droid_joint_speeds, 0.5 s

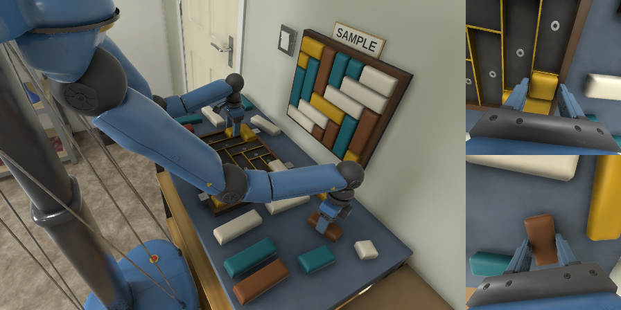R joints 18 35 61 0 -95 54, 610 -389 30, 1 0 -100, 95 30 1, 48. L joints -6 21 86 0 -107 7, 557 167 44, 1 0 -100, -1 100 0, 58. Torso joints 845. Base. Camera 99 -677 741, 36 66 -66, 89 -45 4

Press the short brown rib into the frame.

[0.00, -0.01, 0.09, 0.00, -0.07, 0.00, 0.60, 0.00, 0.00, 0.04, 0.00, -0.05, 0.00, 0.39, 0.000, 0.000, 0.000, 0.000]
